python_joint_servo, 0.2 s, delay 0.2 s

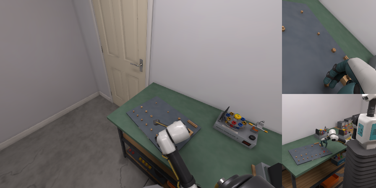R joints -10 12 131 -18 -98 49, 325 -342 939, 0 -1 -100, 63 -78 0, 31, tips 15 23 124, 23 70 125, 6 70 125, -10 40 66, -21 39 60. Torso joints 409. Base. Head -22 38. Camera 71 -34 1525, 73 -30 -62, -38 -93 0
arm.servo_j([-0.173, 0.213, 2.292, -0.320, -1.713, 0.861])
arm.gripper.move(0.031)
arm.move_thumb(0.015, 0.023, 0.124)
arm.move_index(0.023, 0.070, 0.125)
arm.move_middle(0.006, 0.070, 0.125)
arm.move_ring(-0.010, 0.040, 0.066)
arm.move_little(-0.021, 0.039, 0.060)
torso.move(0.409)
base.move(0.000, 0.000, 0.000)
head.move(-0.385, 0.663)

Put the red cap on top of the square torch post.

arm.servo_j([-0.168, 0.213, 2.285, -0.318, -1.713, 0.861])
arm.move_thumb(0.015, 0.024, 0.124)
arm.move_ring(-0.010, 0.040, 0.065)
base.move(-0.019, 0.007, 0.068)
